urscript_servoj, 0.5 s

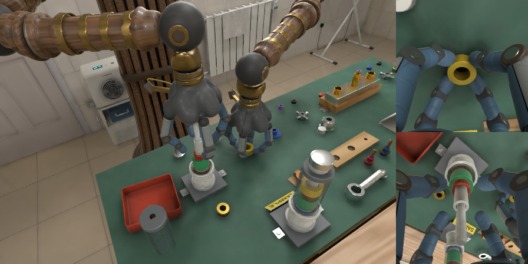R joints 20 80 -89 86 80 -90 -28, 720 10 176, 0 1 -100, -7 100 1, 65, tips 0 -42 178, 43 0 179, 0 43 179, -43 0 179. L joints 45 71 -104 100 69 -80 17, 652 184 20, 0 0 -100, -75 67 0, 34, tips 0 26 178, 27 0 178, 0 -27 178, -27 0 178. Torso joints 406. Base. Camera 1146 -83 601, -73 16 -67, 30 95 -10
servoj([0.3521, 1.4018, -1.5582, 1.5060, 1.3992, -1.5621, -0.4852]) # right
rq_move(170) # right
set_thumb([0.000, -0.042, 0.178]) # right
set_index([0.043, 0.000, 0.179]) # right
set_middle([0.000, 0.043, 0.179]) # right
set_ring([-0.043, 0.000, 0.179]) # right
servoj([0.7843, 1.2465, -1.8154, 1.7429, 1.2026, -1.3975, 0.3010]) # left
rq_move(210) # left
set_thumb([0.000, 0.026, 0.178]) # left
set_index([0.027, 0.000, 0.178]) # left
set_middle([0.000, -0.027, 0.178]) # left
set_ring([-0.027, 0.000, 0.178]) # left
set_torso([0.406])
set_base([0.000, 0.000, 0.0000])

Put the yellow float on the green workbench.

servoj([0.3550, 1.4016, -1.5576, 1.5065, 1.3990, -1.5629, -0.4875]) # right
rq_move(190) # right
set_thumb([0.000, -0.033, 0.179]) # right
set_index([0.033, 0.000, 0.179]) # right
set_middle([0.000, 0.033, 0.179]) # right
set_ring([-0.032, 0.000, 0.179]) # right
servoj([0.7810, 1.2461, -1.8140, 1.7403, 1.2030, -1.3980, 0.3014]) # left
rq_move(228) # left
set_thumb([0.000, 0.025, 0.177]) # left
set_index([0.025, 0.000, 0.177]) # left
set_middle([0.000, -0.025, 0.177]) # left
set_ring([-0.025, 0.000, 0.177]) # left
set_base([0.000, 0.000, -0.0002])
